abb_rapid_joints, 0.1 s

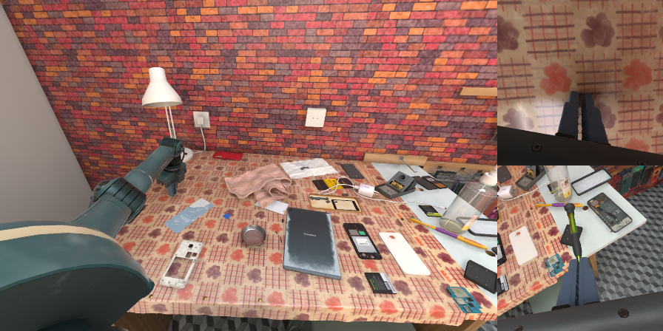R joints 79 74 -77 110 -112 53 29, 549 -330 196, 69 16 -71, 23 -97 0, 1. L joints 52 51 -22 35 -143 86 73, 462 671 14, -4 20 -98, 97 22 0, 6. Torso joints 315. Base. Head 35 30. Camera 103 51 518, 71 49 -51, 57 -82 0
T_ROB_R: MoveAbsJ [79.1,74.4,-76.8,110.5,-111.5,52.5,28.9], vmax, fine, tool0;
T_ROB_R: g_MoveTo 0.8;
T_ROB_L: MoveAbsJ [52.1,51.1,-22.1,34.7,-143.4,86.2,73.0], vmax, fine, tool0;
T_ROB_L: g_MoveTo 6.3;
Set_torso [315.5];
Set_base [0.0,0.0,0.0];
Set_head [35.0,30.5];

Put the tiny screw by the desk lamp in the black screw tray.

T_ROB_R: g_MoveTo 0.3;
T_ROB_L: MoveAbsJ [52.1,51.4,-22.1,35.3,-143.2,86.7,73.1], vmax, fine, tool0;
T_ROB_L: g_MoveTo 8.1;
Set_base [0.1,0.0,0.0];
